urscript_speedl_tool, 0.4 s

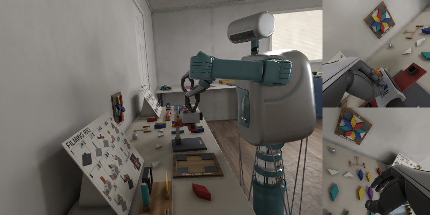R 164 168 1388, 0 100 0, -77 0 64, 31, tips 15 24 124, 24 69 126, 7 70 125. L 152 246 1124, -3 100 3, 100 3 -3, 0, tips 15 -38 124, 25 -50 125, 5 -50 125. Base. Camera 454, -2 19 98, 100 8 0

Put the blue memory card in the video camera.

speedl(in_tool([0.000, 0.000, 0.000, 0.00, 0.00, 0.00]), a=5) # right
rq_move(172) # right
set_thumb([0.000, 0.000, 0.000]) # right
set_index([0.000, 0.000, 0.000]) # right
set_middle([0.000, 0.000, 0.000]) # right
speedl(in_tool([-0.001, 0.000, 0.009, 0.00, 0.00, 0.00]), a=5) # left
rq_move(255) # left
set_thumb([0.000, 0.004, 0.002]) # left
set_index([0.000, 0.000, 0.000]) # left
set_middle([0.000, 0.000, 0.000]) # left
set_base([0.000, 0.000, 0.000])
